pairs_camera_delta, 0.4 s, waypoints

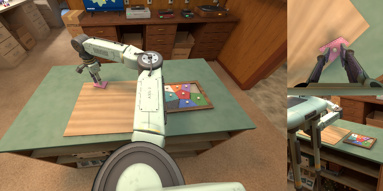R -293 -94 715, 0 63 78, -70 -55 45, 31. Base. Head -5 51. Camera 542, 0 -63 -78

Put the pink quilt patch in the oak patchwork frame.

position x=+0 y=+4 z=+5 rotation rx=+0.1 ry=-0.2 rz=+0.0 | base forward=+1 left=+0 turn_left=+0.0 | head pan=+0.0 tilt=-0.1
